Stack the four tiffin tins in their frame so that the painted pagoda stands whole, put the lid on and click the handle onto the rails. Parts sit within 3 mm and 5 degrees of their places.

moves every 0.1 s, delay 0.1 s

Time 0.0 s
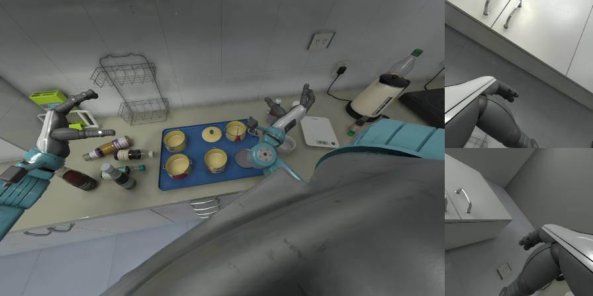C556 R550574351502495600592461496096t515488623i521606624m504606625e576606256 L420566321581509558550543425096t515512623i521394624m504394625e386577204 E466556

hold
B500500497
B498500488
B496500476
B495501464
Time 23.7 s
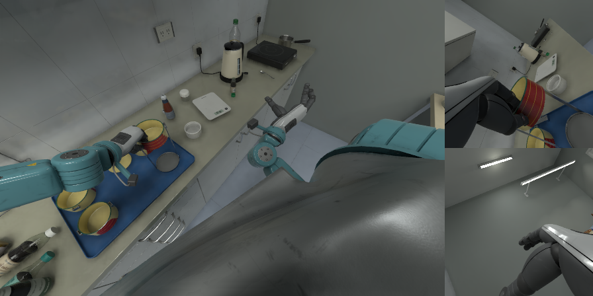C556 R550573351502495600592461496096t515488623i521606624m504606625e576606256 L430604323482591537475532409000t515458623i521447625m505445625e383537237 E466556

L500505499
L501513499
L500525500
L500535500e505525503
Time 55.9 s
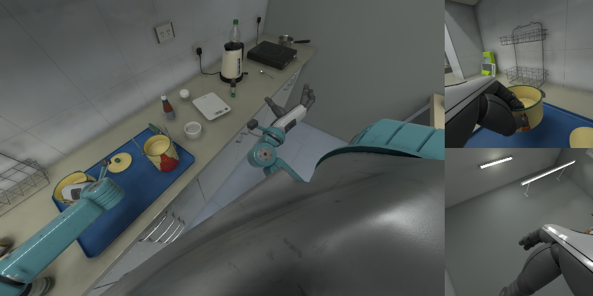C556 R550573351502495600592461496096t515488623i521606624m504606625e576606256 L379630297464578551592520533000t514459623i521448624m504448626e393584216 E466556

L545473497500519501500e492492493
L546473498501519501500e494494496
L548474499501519500500e496496500
L548474500500519500500e498496504
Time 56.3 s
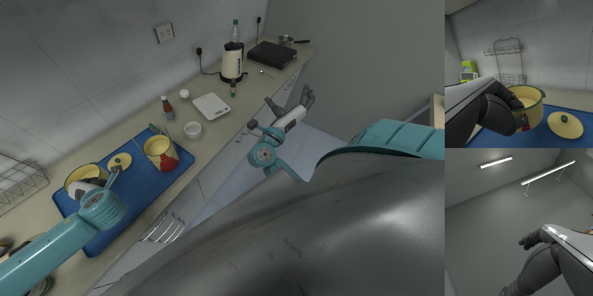C556 R550573351502495600592461496096t515488623i521606624m504606625e576606256 L398619296479578559597521507000t514459623i521448624m504448626e390581212 E466556

L548475501500519501500e500497508
L547476502500519501500e502498511
L546477503500519501500e502498513
L544478505501519501500e502497515
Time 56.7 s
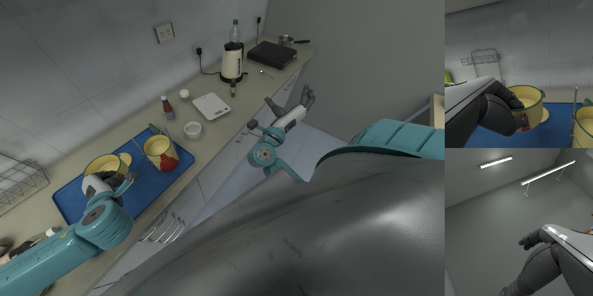C556 R550573351502495600592461496096t515488623i521606624m504606625e576606256 L419608296495577563595522480000t514459623i521448624m504448626e389580215 E466556

L541480507501519500500e501495515
L536481509500519500500e500493514
L532482511500520501500t510456470m502520487e498490513
L527484513500520501500e495488510
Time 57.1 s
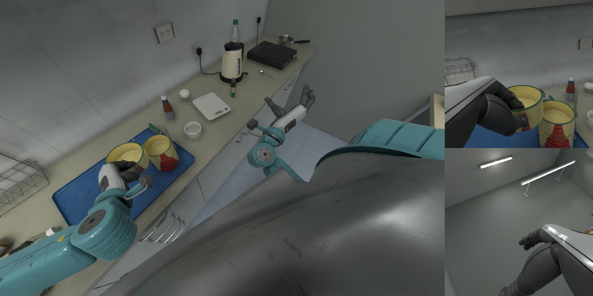C556 R550573351502495600592461496096t515488623i521606624m504606625e576606256 L437599299512577562586523454000t514459623i521448624m504448626e390578221 E466556

L520487516501519500500e492485506
L513488519501519500500
L505491523500519501500
L498493525500517501500
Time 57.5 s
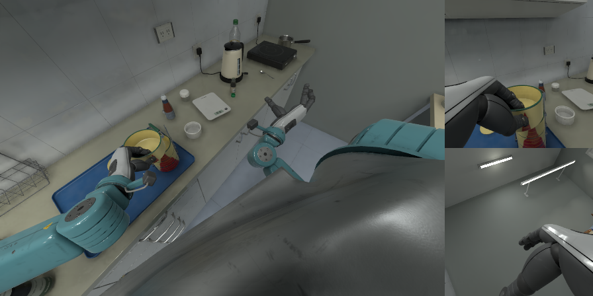C556 R550573351502495600592461496096t515488623i521606624m504606625e576606256 L447594306529577557569524432000t514459623i521448624m504448626e387572225 E466556

L493496521501511500500
L492497516
L494499509
L498499503500500500500
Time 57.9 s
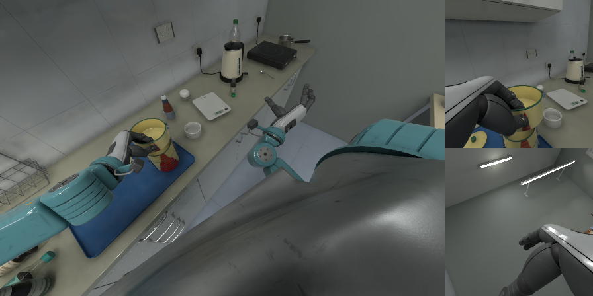C556 R550573351502495600592461496096t515488623i521606624m504606625e576606256 L446592314537577551557524421000t514459623i521448624m504448626e384566224 E466556

hold
Lt510456470m502521486
L499500501
L497503504501498500500
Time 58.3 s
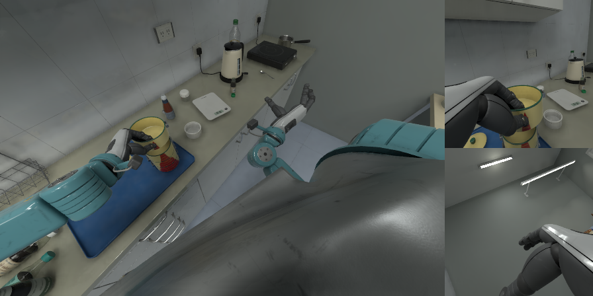C556 R550573351502495600592461496096t515488623i521606624m504606625e576606256 L445591315537577551557524421000t514459623i521448624m504448626e384566225 E466556

L494505508502496499500e502503502
L492506512502495499500e503503503
L490506515502496499500e503503503
L489506515
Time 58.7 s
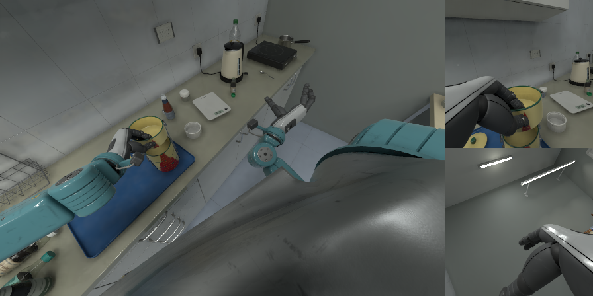C556 R550573351502495600592461496096t515488623i521606624m504606625e576606256 L443593318536576554561525424000t515459623i521448624m504449626e385567225 E466556

L490507514
L494509509
L498513503
L499515500
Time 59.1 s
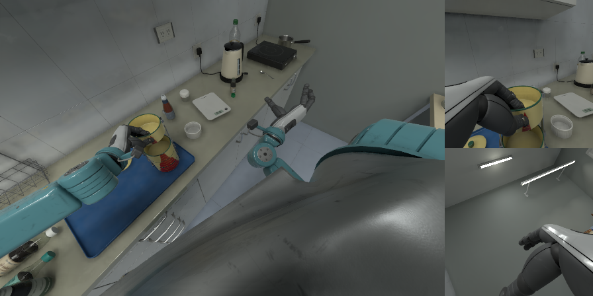C556 R550573351502495600592461496096t515488623i521606624m504606625e576606256 L439597324536575555562525426000t515459623i521448624m504449626e386568226 E466556

L500515500
L500514500
L500511500
L500507499
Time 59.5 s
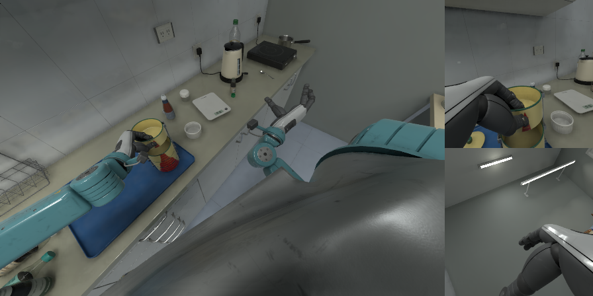C556 R550573351502495600592461496096t515488623i521606624m504606625e576606256 L439603324535575555562525426000t515459623i521448624m504449626e388572225 E466556

Le499498501
hold
hold
hold
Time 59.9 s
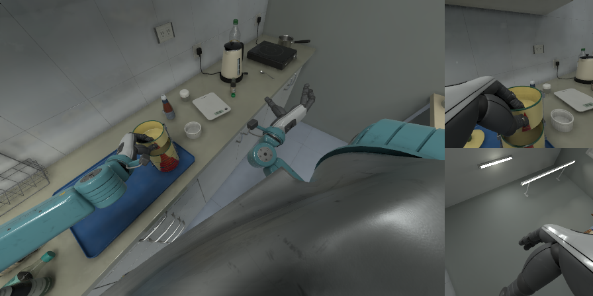C556 R550573351502495600592461496096t515488623i521606624m504606625e576606256 L439605324535575555562525426000t515459623i521448624m504449626e388572225 E466556

L500506500
L500512500501500501500
L500517500
L500518500502501501500
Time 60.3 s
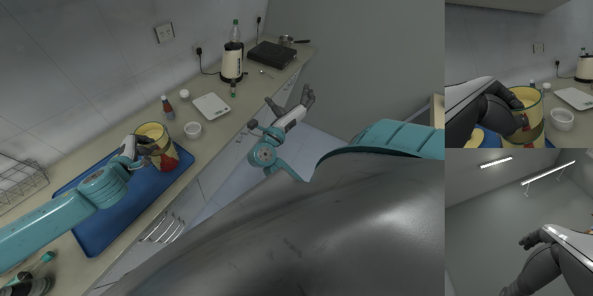C556 R550573351502495600592461496096t515488623i521606624m504606625e576606256 L439607324535575556562526426000t515459623i521448624m504449626e388573225 E466556

L500515500
L500511500t508465480i498523487m502516489
L500505500t503487496i499508497m501506497
L500502500t500501500i500499500m500499500
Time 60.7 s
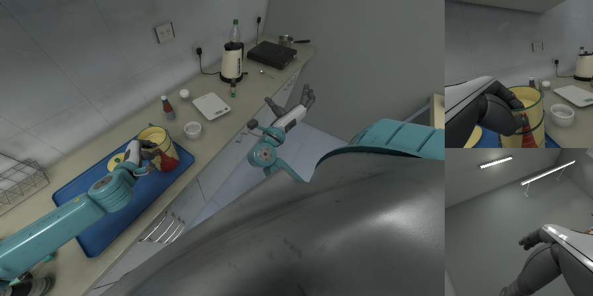C556 R550573351502495600592461496096t515488623i521606624m504606625e576606256 L439614324535575556561528426000t515459623i521448624m504449625e390577223 E466556

Lt500501500i500499500m500499500
Lt500501500i500499500m500498500
Lt500502499i500498499m500498499
Lt500505500i500495500m500493500
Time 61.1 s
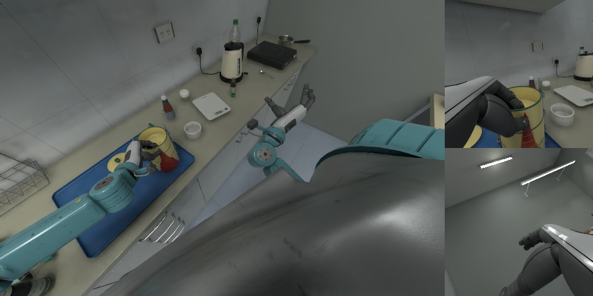C556 R550573351502495600592461496096t515488623i521606624m504606625e576606256 L439614324535575557561528426001t514462624i521445625m504446626e390577223 E466556

Lt501513500i500487500m500486499
hold
Lt501507501m500492500
Li500497500
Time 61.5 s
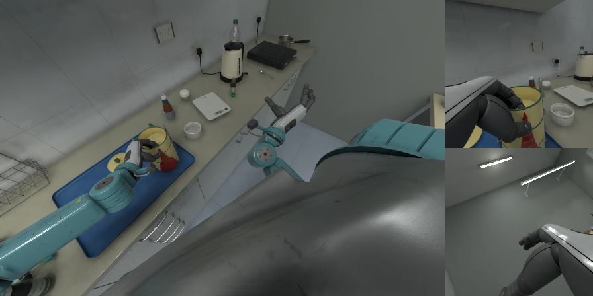C556 R550573351502495600592461496096t515488623i521606624m504606625e576606256 L439614324535575557561528426021t515472624i521435625m504435625e390577223 E466556

hold
hold
hold
L500493500
L500486500t500502500i500498501m500498500
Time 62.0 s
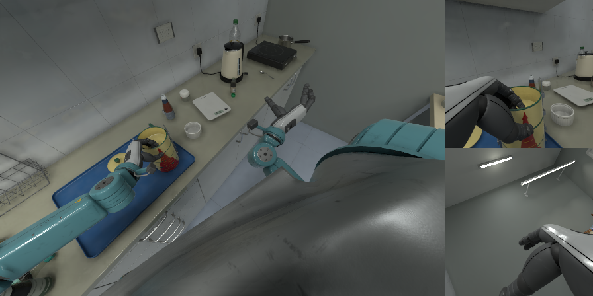C556 R550573351502495600592461496096t515488623i521606624m504606625e576606256 L439614324535575556561528426026t515474625i521432625m504432626e390577223 E466556

L501480499t500505500i500495501m500495500e494488504
L501478496499499500500i500496500
L498482486497495500500
L493490476494491500500
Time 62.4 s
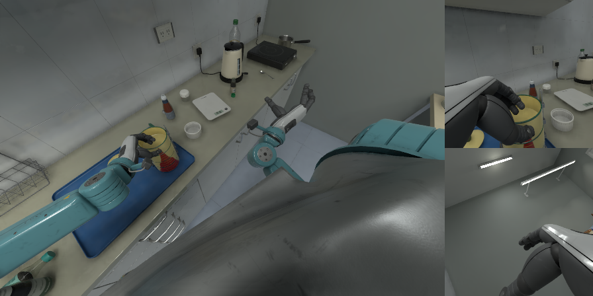C556 R550573351502495600592461496096t515488623i521606624m504606625e576606256 L439606323534575556562527426034t515478625i521428626m504428626e388573224 E466556

L480501472492487501500
L465509476491486501500e491494484
L455516487492487501500e490491485
L450519499493488501500
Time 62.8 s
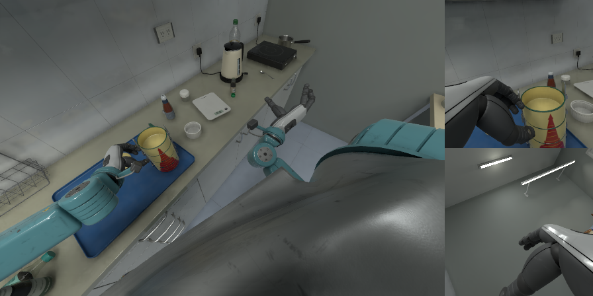C556 R550573351502495600592461496096t515488623i521606624m504606625e576606256 L428607312524582553574520436036t515478625i521428625m504427626e385572219 E466556

L450520510494490500500
L451520516494492500500
L452521520495492501500e500496508
L454521523496493501500e503497514
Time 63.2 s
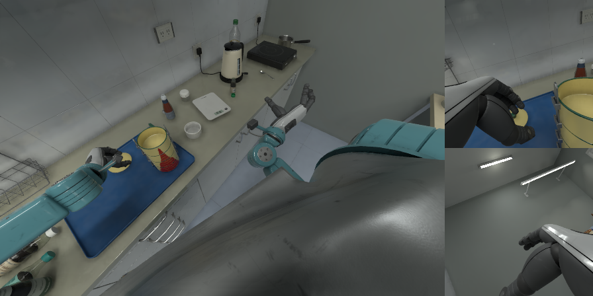C556 R550573351502495600592461496096t515488623i521606624m504606625e576606256 L407616316516586548583515445036t515478625i521428625m504427626e383569216 E466556

L455522525496493500500e506499518
L457524525496493500500e509502522
L459527525496492501500e513504526
L462531525495492501500
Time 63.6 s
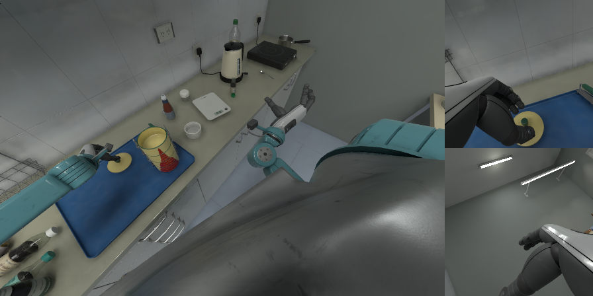C556 R550573351502495600592461496096t515488623i521606624m504606625e576606256 L388626327511589544588512454036t515478625i521428625m504427626e385569224 E466556

L469534522495492501500
L477535517496493501500
L487530510497495501500
L494521504
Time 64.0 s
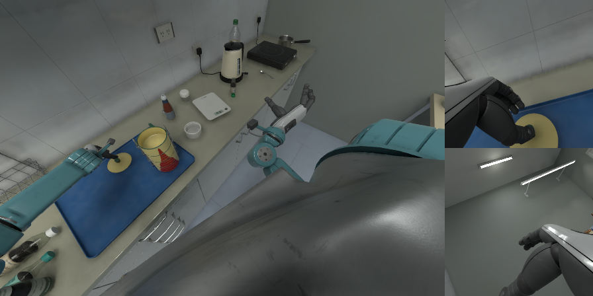C556 R550573351502495600592461496096t515488623i521606624m504606625e576606256 L375640335506592539592509462036t515478625i521428625m504427626e395572237 E466556

L499510501
hold
hold
hold
hold
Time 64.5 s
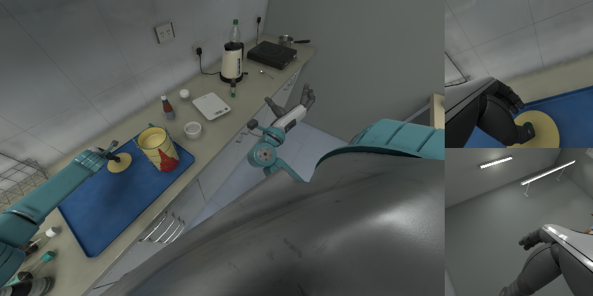C556 R550573351502495600592461496096t515488623i521606624m504606625e576606256 L374644335506592538593510463036t515478625i521428625m504427626e399574240 E466556

L500505500
L500509500
L500514501
L500516501
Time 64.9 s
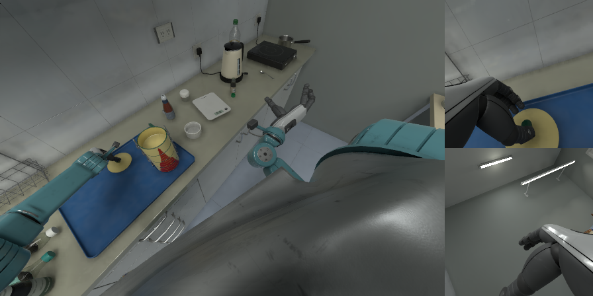C556 R550573351502495600592461496096t515488623i521606624m504606625e576606256 L374646335505592538593510463036t515478625i521428625m504427626e400575241 E466556

L501515500
L501512500t500495500i500502500m500503500
L500508499t500493500i500504500m500506500
L500504500i500504500
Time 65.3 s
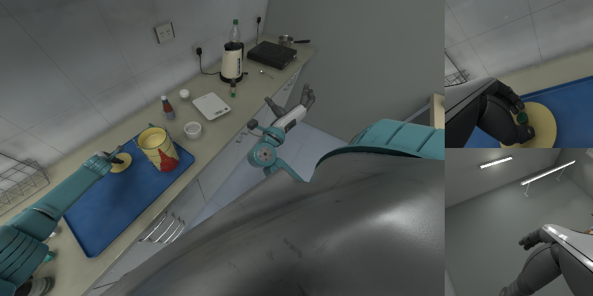C556 R550573351502495600592461496096t515488623i521606624m504606625e576606256 L374652335506592538593510463033t515477625i521429625m504428626e404578243 E466556

Lt500494500i500504500m500506500
Lt499495500i500504500m500506500
Lt499496500i500504500m500506500
Lt500500499i500504500m500506499
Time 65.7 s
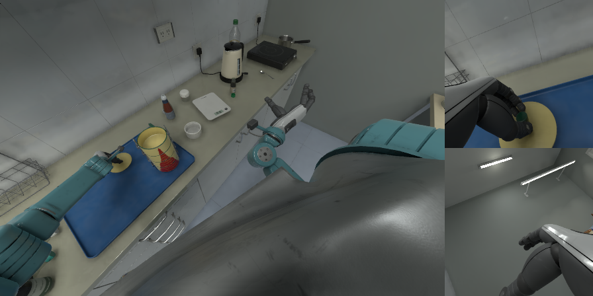C556 R550573351502495600592461496096t515488623i521606624m504606625e576606256 L374652335505592538592510463021t515470625i521434625m504434626e405578244 E466556

Li500504500m500506499
Li500504500m500506499
Li500505500m500505500
Lt500501500i500505500m500499500
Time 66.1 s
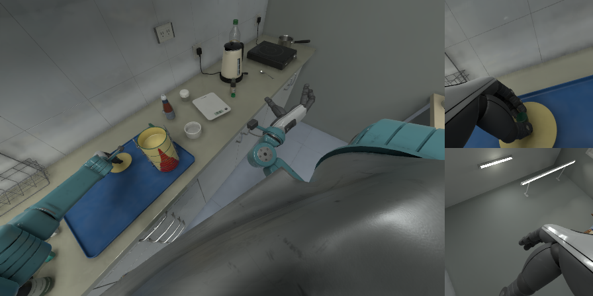C556 R550573351502495600592461496096t515488623i521606624m504606625e576606256 L374652335505592538592510463017t515471624i521439625m504439625e405578243 E466556

Li500505500
Lt500497500i500501500m500501500
L500501500t500492499i500503499m500503500
L500496500t501489497i500505497m500504499
L501489500
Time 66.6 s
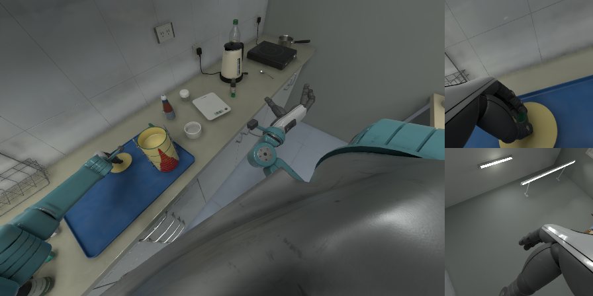C556 R550573351502495600592461496096t515488623i521606624m504606625e576606256 L374652335505592538592510463016t515472624i521441626m504440625e405578244 E466556

L501475500500499500500t501489497i499507497m501505498e481488491
L504463501500498500500i499507498e478483490
L508454502500496500500e480481493
L513450503500493500500e486482497
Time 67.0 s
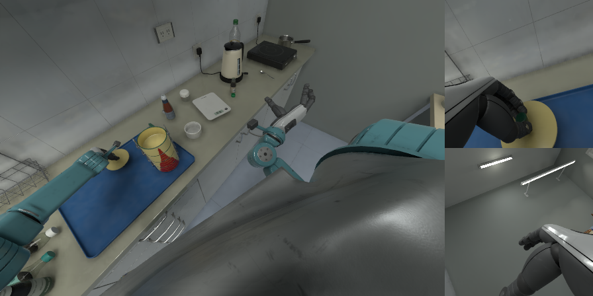C556 R550573351502495600592461496096t515488623i521606624m504606625e576606256 L375643335505592538593510465014t515470624i521442625m504440625e399574240 E466556

L518449505500492500500e492483503
L523450507500491500500e497483509
L528453508500491500500e503484515
L531455508500491499500e507485519
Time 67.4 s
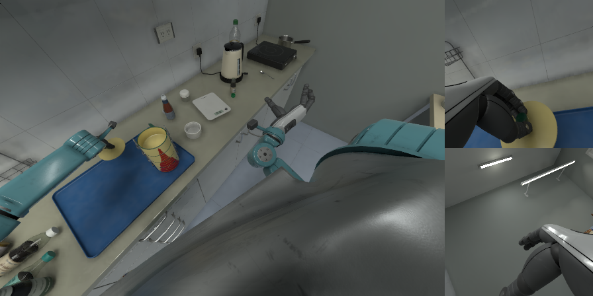C556 R550573351502495600592461496096t515488623i521606624m504606625e576606256 L382622337500592539596510475014t515470624i521442625m504440625e395567241 E466556

L534457509500490499500
L537461510499490500500
L540464511499490500500
L543467510500489500500
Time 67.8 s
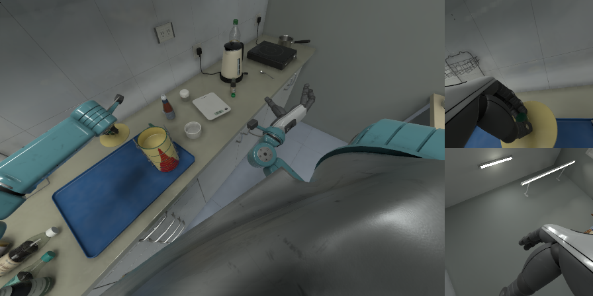C556 R550573351502495600592461496096t515488623i521606624m504606625e576606256 L396604341495592539599510489014t515470624i521442625m504440625e400561250 E466556

L546471510500488500500e536485531
L548477509500487500500e541482531
L545489507500485500500e544480528
L539499504500485501500e544483523
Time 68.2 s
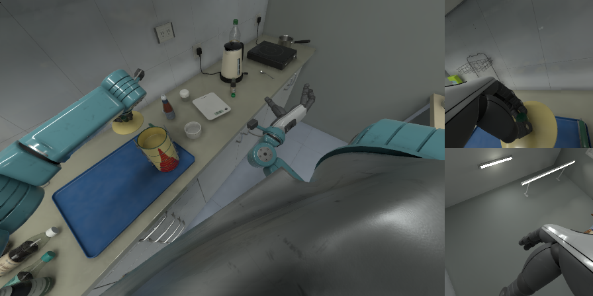C556 R550573351502495600592461496096t515488623i521606624m504606625e576606256 L414592345489592537599510507014t515470624i521442625m504440625e414555263 E466556

L526506500500489501500e531489514
L514509498500494500500e516495506
L504507498e505498503
hold
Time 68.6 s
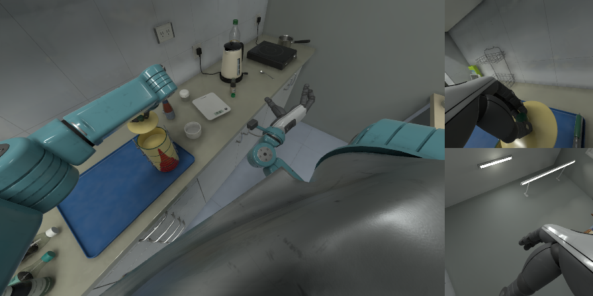C556 R550574351502495600592461496096t515488623i521606624m504606625e576606256 L426593345482592535597510523014t515470624i521442625m504440625e427550270 E466556

hold
hold
L503501496497500499500
L506503491495500498500e499497500
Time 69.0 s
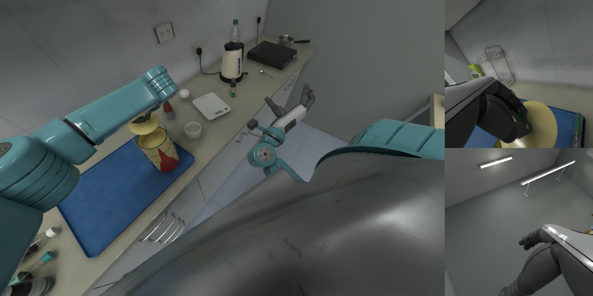C556 R550573351502495600592461496096t515488623i521606624m504606625e576606256 L426594345482592535597510523014t515470624i521442625m504440625e427549270 E466556

L509504486494500497500e496496500
L509505484495500498500e494498499
L510506484497500499500
L509508486
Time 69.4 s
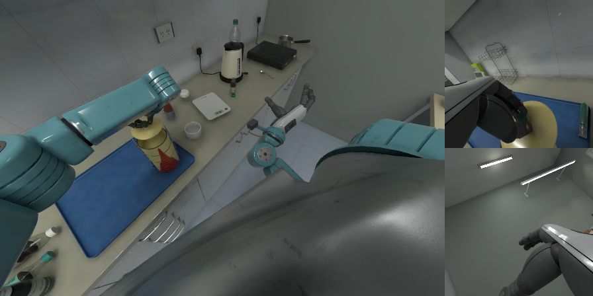C556 R550573351502495600592461496096t515488623i521606624m504606625e576606256 L430596340485595528597509522014t515470624i521442625m504440625e426549270 E466556

L506512492
L502516497
L501515500
L500511500t501492498i500504499m500504499
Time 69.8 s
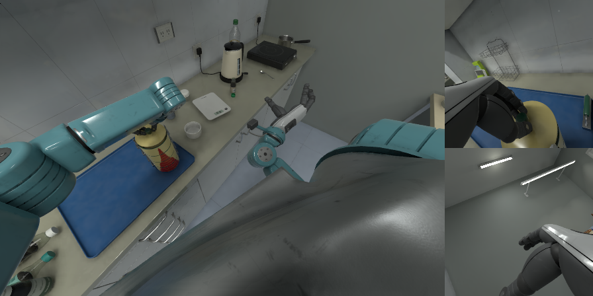C556 R550573351502495600592461496096t515488623i521606624m504606625e576606256 L432600336485595527597509522014t515470624i521442625m504440625e425552269 E466556

L500505500t500497500i500501500m500501500
Lt500501500i500499500m500499500
Lt500501500
Lt500502500i500498500m500498500
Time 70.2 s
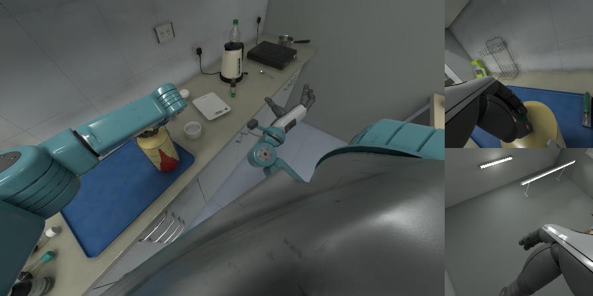C556 R550573351502495600592461496096t515488623i521606624m504606625e576606256 L432603336485595527597509522016t516471624i521441625m504440625e426553268 E466556

Lt500502500i500498500m500497500
Lt500506500i500492500m500492500
Lt500508500i500489500m500487500
Li500490500
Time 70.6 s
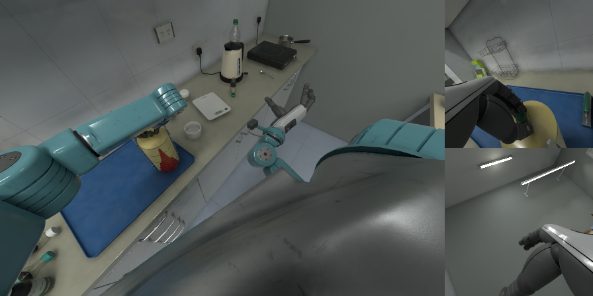C556 R550573351502495600592461496096t515488623i521606624m504606625e576606256 L432603336485595527597509522022t515474624i521438625m504436625e426553268 E466556

Lt500506500m500495500
Lt499504500
Lm500501500
hold
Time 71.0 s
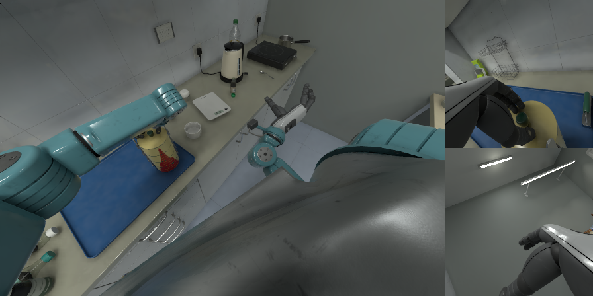C556 R550573351502495600592461496096t515488623i521606624m504606625e576606256 L432603336485595527597509522039t515481624i521428625m504427625e426553268 E466556

hold
L500494500
L500488500t500498500i500501500m500501500
L499483501t500496500i500502500
L498482503500501500500t501492499i500505499m500502499
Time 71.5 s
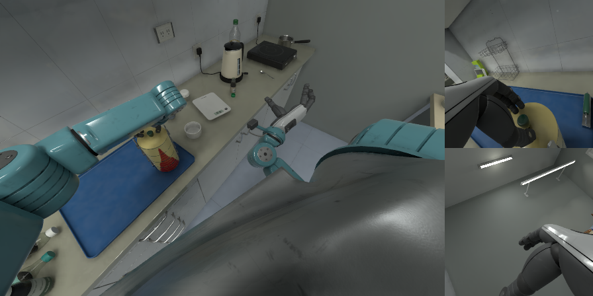C556 R550573351502495600592461496096t515488623i521606624m504606625e576606256 L432601336485595527597509522039t515482624i521428625m504427625e425552268 E466556

L496487506501505501500t500499500i500501500m500499500
L495493508502511503500t500497500i500502500m500502500
L495497507502515505500t500501501i500497501m500500501
L497497504503517505500i500498500e482494494
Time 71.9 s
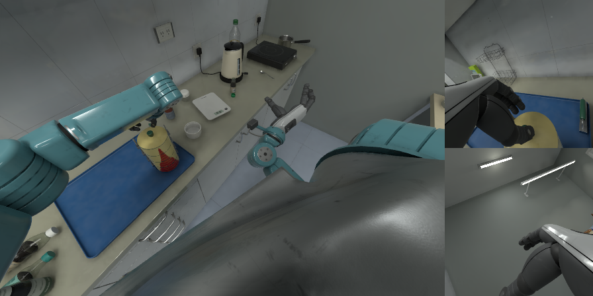C556 R550573351502495600592461496096t515488623i521606624m504606625e576606256 L431595338485594529598510515033t515478624i521431625m504428625e423549268 E466556

L498497503503517505500e480493492
L499496502503518505500
L499497501503518505500
L499497501503517505500
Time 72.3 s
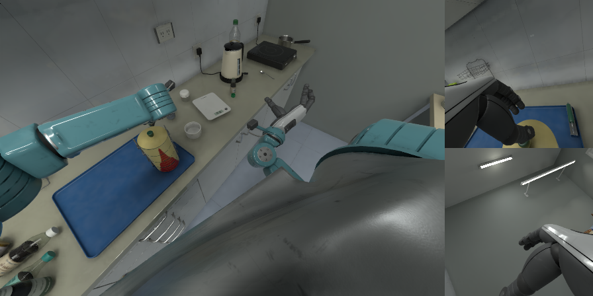C556 R550574351502495600592461496096t515488623i521606624m504606625e576606256 L430594340487592537598518490034t515478625i521429625m504429626e415547265 E466556

L498497502503517505500
L498496502503518505500
L498497502503518505500e482493489
L498498503503517505500
